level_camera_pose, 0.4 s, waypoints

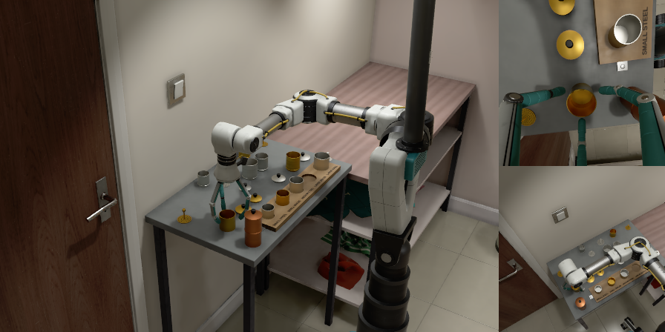R -66 1172 1676, 0 100 0, 33 0 -94, 71, tips 0 -41 199, 37 21 200, -37 21 199. Base. Camera 1223, 0 51 86, 100 0 0
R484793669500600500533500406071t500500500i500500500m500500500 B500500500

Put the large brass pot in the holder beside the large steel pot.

R483795669499600501533501406027t500525496i472483494m528483495
